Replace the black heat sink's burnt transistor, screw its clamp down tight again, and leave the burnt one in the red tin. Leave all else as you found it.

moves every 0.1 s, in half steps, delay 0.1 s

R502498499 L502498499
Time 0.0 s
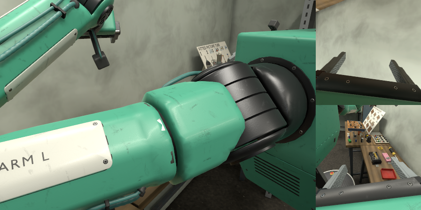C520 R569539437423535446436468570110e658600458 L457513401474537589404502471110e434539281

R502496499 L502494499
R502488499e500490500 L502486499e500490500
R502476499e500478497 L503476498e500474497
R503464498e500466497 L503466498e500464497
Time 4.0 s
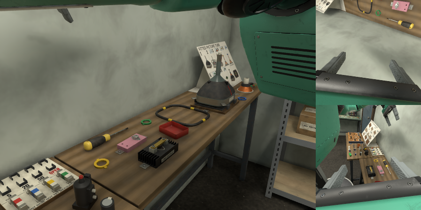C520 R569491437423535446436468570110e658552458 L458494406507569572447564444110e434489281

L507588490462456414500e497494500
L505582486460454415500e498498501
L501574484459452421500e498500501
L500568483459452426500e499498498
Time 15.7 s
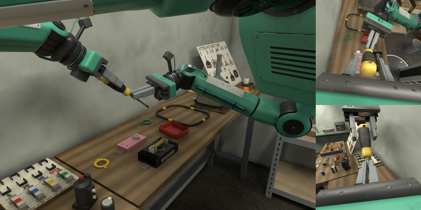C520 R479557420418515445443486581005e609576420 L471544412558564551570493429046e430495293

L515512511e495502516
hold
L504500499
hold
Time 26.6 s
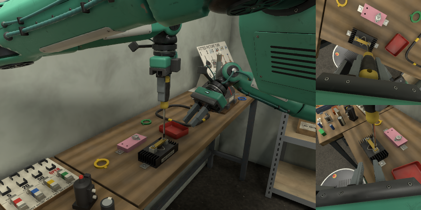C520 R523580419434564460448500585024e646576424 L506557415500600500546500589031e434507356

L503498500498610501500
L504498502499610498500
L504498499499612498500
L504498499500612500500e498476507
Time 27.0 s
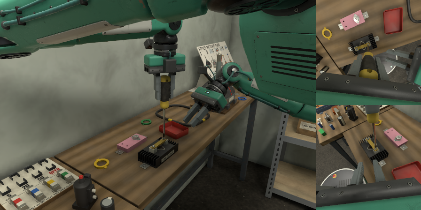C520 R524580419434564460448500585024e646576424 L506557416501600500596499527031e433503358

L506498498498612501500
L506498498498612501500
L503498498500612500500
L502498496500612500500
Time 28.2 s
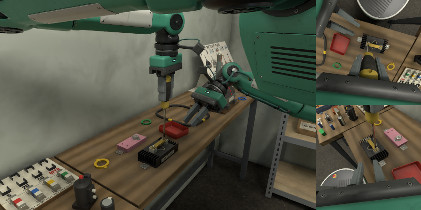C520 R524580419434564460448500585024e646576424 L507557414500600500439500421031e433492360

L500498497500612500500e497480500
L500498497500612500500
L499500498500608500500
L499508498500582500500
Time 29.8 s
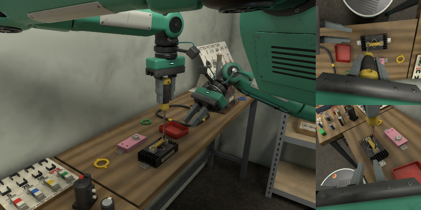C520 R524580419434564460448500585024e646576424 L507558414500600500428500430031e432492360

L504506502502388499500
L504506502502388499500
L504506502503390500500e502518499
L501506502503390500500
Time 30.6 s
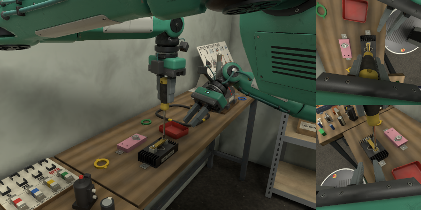C520 R524580419434564460448500585024e646576424 L507558416500600499573500431031e433500360

L498506501504388499500
L498506501502388499500
L497506500502388499500
L499506498503388500500e499520488
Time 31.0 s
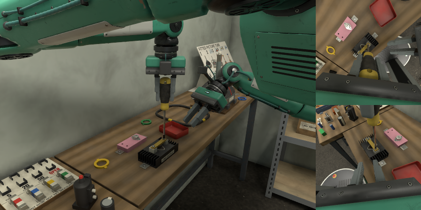C520 R524580419434564460448500585024e646576424 L506558416500600499600500505031e434504359

L499506496503388500500
L499506496503388500500
L499506496503388500500
L500506497502388499500e504522492
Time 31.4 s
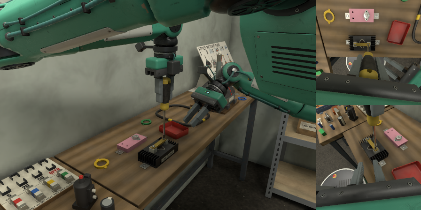C520 R524580419434564460448500585024e646576424 L506558415500600500565500576031e434508357

L500504497502398499500
L500498497500448500500
L502490499500508500500
L503488500500560500500
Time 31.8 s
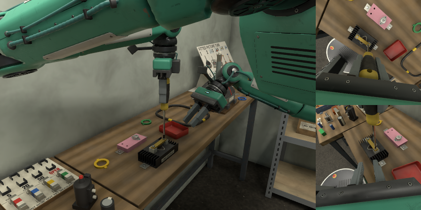C520 R524580419434564460448500585024e646576424 L505558415500600500519500598031e435511356

L504492499500594500500
L504496499500610500500
L504498502498612501500e497478510
L504498502498612501500
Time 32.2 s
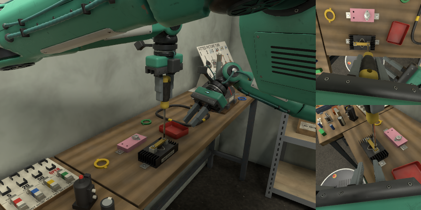C520 R524580419434564460448500585024e646576424 L506557415500600500577499563031e434508356

L504498499498612501500
L504498499499612498500e496478505
L503498498499612498500
L503498498498612501500
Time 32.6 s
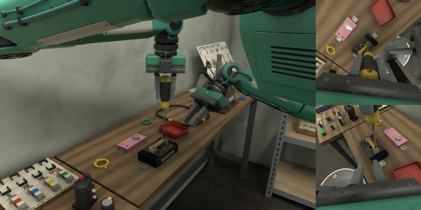C520 R524580419434564460448500585024e646576424 L507557416501600500599499486031e434503358

L503498498498612501500
L503498498500612500500
L503498498500610500500e497478502
L504498495498612501500
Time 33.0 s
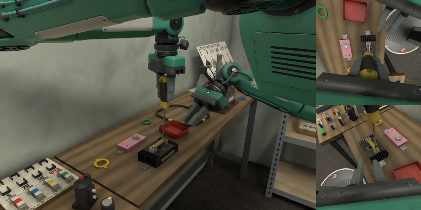C520 R524580419434564460448500585024e646576424 L507557415500600500556500417031e433500359

L502498496498612501500
L502498496499612498500
L501498494499612498500
L499498496500612500500
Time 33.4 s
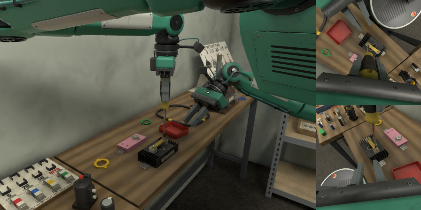C520 R524580419434564460448500585024e646576423 L507557415501600500477500403031e433496360

L500498497500612500500e500480503
L500498497498612501500
L498498497498612501500
L498498497500612500500
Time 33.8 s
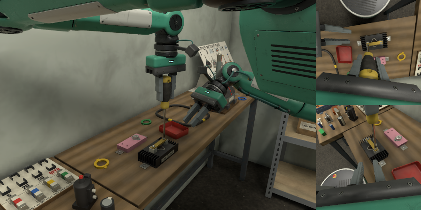C520 R524580419434564460448500585024e646575423 L507557414500600500412500452031e432492360

L499498498500606500500
L499506498500582500500
L500512500500552500500
L502510499500526500500
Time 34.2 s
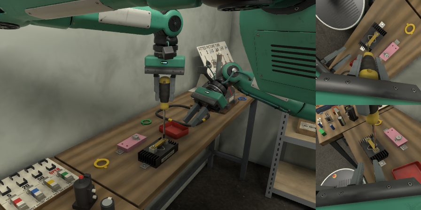C520 R524580419434564460448500585024e646575423 L506558414500600500402500518031e432490360

hold
hold
hold
L502504499500454500500e501506502
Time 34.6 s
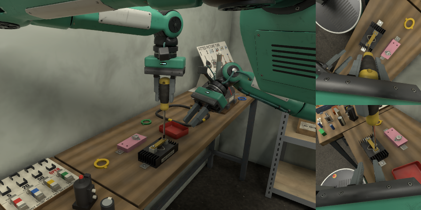C520 R524580419434564460448500585024e646575423 L506558414500600500403500525031e432490360

L504504499500408500500
L504504499502390499500
L504504499503390500500e502520499
L504504499502388499500
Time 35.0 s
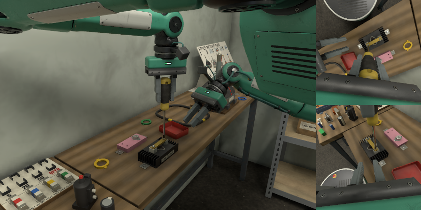C520 R524580419434564460448500585024e646576423 L507558414500600500407500464031e432492360

L506504501502388499500
L504504502502388499500e500516497
L504504502503388500500
L504504502503388500500
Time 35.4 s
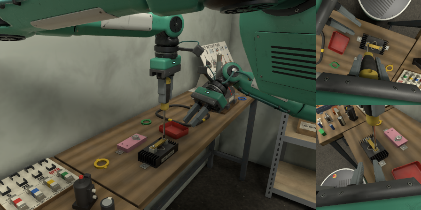C520 R524580419434564460448500585024e646576424 L507558415500600500462500408031e433495360

L504504502503388500500
L501504502503388498500
L501504502504388499500e500518493
L501504502504388499500
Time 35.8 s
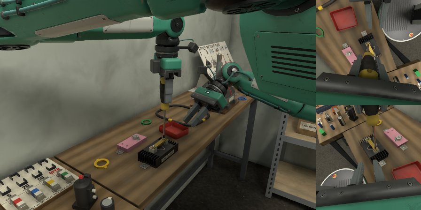C520 R524580419434564460448500585024e646576424 L507558415500600500540500409031e433500360

L500504503503388500500
L498506501502388499500
L498506501504388499500
L499506498504388499500e503520490
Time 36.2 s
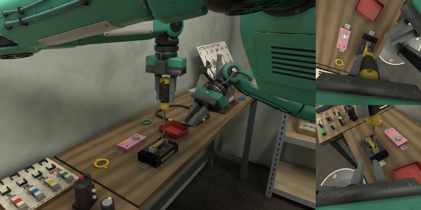C520 R524580419434564460448500585024e646576424 L507558416500600499594500466031e434504359

L497506500503388500500
L497506500502390499500
L499506498503388500500
L500506497503388500500e504522492
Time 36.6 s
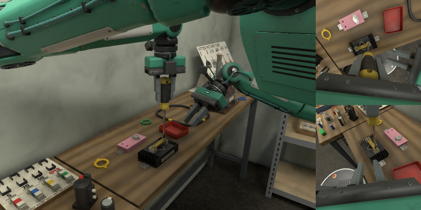C520 R524580419434564460448500585024e646576424 L506558416500600500590500544031e434508357

L499506496503388500500
L499506496503388500500
L499504496502398499500
L500498497500448500500
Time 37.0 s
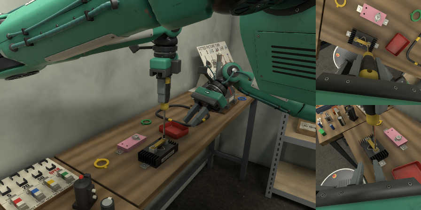C520 R524580419434564460448500585024e646576423 L506558415500600500530500595031e435512356

L502490499500508500500
L503488500500562500500e495478506
L503492500500594500500e493470508
L503496500500608500500
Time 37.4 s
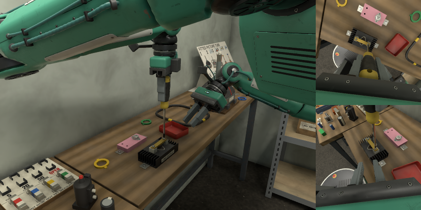C520 R524580419434564460448500585024e646576424 L506557415500600500545500589031e435512356

L504498499498612501500
L506498501497612500500
L506498501497612500500
L503498500500612500500
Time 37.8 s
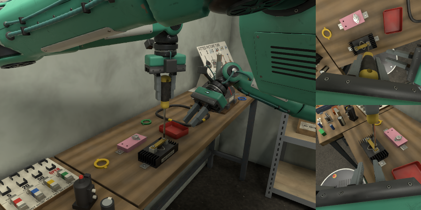C520 R524580419434564460448500585024e646576424 L506557416500600500596500527031e434507357

L503498498500612500500e495478504
L503498498500612500500
L505498496498612501500
L505498496498612501500
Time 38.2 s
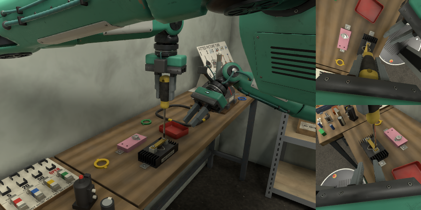C520 R524580419434564460448500585024e646576424 L507557416500600500585500447031e434503358

L502498496498612501500
L502498496499612498500e496476501
L502498496499612498500
L502498496500612500500
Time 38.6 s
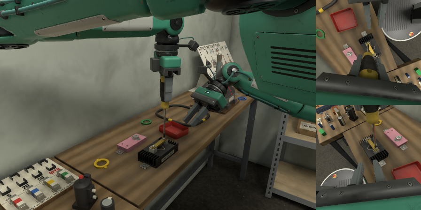C520 R524580419434564460448500585024e646576424 L507557415501600500518500402031e433499359

L502498496498612501500
L500498497498612501500
L499498496500612500500
L498498497500612500500
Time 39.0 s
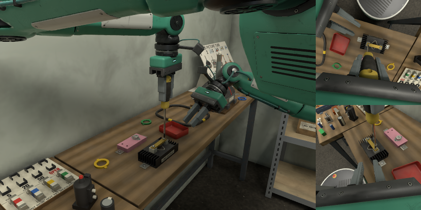C520 R524580419434564460448500585024e646576424 L507557415500600500439500420031e433496360

L498496497500612500500e497476500
L499498498497612500500
L499498498498608501500
L499506498500582500500
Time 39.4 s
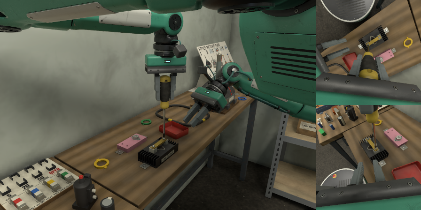C520 R524580419434564460448500585024e646576424 L506557414500600500400500491031e432492359

L500512497500552500500
L502510499500526500500
hold
hold
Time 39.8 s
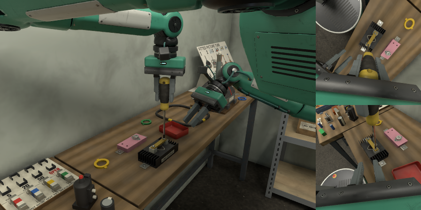C520 R524580419434564460448500585024e646576424 L506558414500600500403500525031e432491360

hold
L502504499500454500500
L503504498502408499500
L504504499502390499500
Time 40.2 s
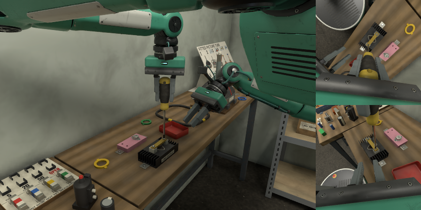C520 R524580419434564460448500585024e646576424 L506558414500600500400500504031e432492360

L504504499502390499500e504520499
L506504501502388499500
L506504501503388500500
L506506501503388500500e503520500
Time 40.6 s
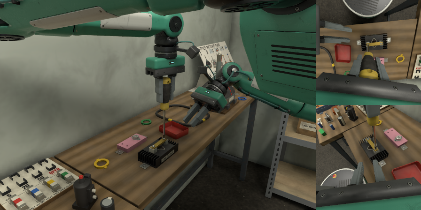C520 R524580419434564460448500585024e646575423 L507558414500600500428500430031e433495359

L504506502502388499500
L502506503502388499500
L504506502503388498500
L501506502504388499500e502522493
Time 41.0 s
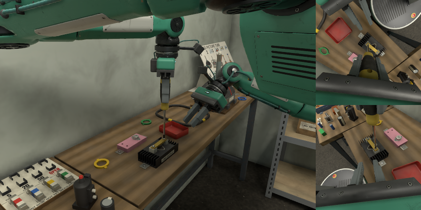C520 R524580419434564460448500585024e646576423 L507558415500600499501499400031e433499360

L501506502504390499500
L500506503502390499500
L500506503503388500500e504524495
L500506500504388499500
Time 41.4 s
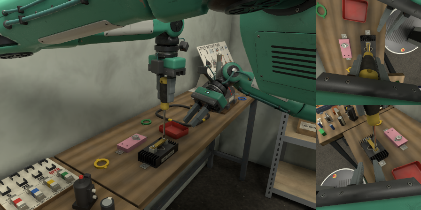C520 R524580419434564460448500585024e646576423 L507558416500600499573499431031e434503359

L500506500504388499500
L498506501503388500500e501522492
L498506501503388500500
L499506498503388500500
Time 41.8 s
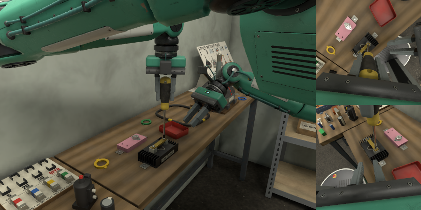C520 R524580419434564460448500585024e646576423 L506558416500600499600500505031e435507358

L499506498503388500500
L498506497503388500500e502520489
L499506496503388500500
L499506496503388500500
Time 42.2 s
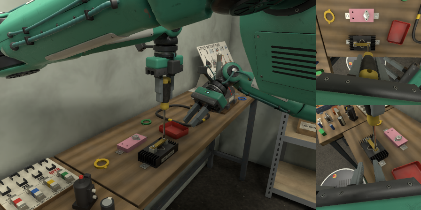C520 R524580419434564460448500585024e646576424 L506558416500600500565500576031e435512357

L499504496503398500500
L500498497502448499500
L502490499500508500500
L503488500500560500500
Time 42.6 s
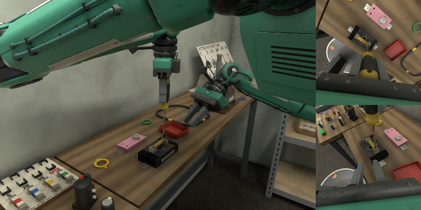C520 R523580419434564460448500585024e646576424 L506558415500600500519500598031e436516355

L503492500500594500500e495476506
L503498500500608500500e495474506
L503498500498612501500
L503498500497612500500
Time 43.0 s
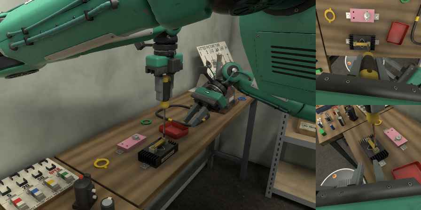C520 R524580419434564460448500585024e646576423 L506557416500600501577499564031e435512356

L504498499497612500500
L504498499500612500500
L504498499500612500500e495474506
L503498498500612500500
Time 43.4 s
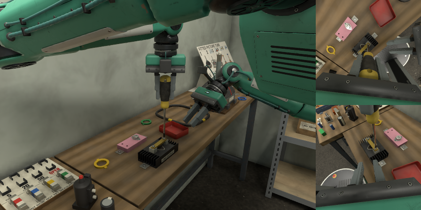C520 R524580419434564460448500585024e646576423 L507557416500600500599500486031e434508357

L505498496498612501500
L505498496498612501500
L503498498498612501500
L502498496499612498500
